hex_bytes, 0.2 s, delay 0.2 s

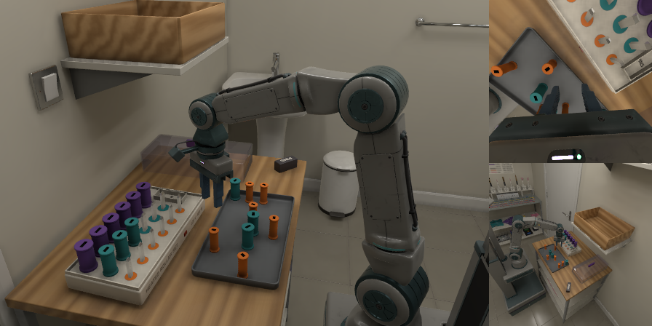R -75 509 785, 0 100 0, -65 0 76, 40. Base. Camera 1450, 0 46 89, 100 -1 0

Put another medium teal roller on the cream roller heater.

6A66F58758097EB7A2A35800800800
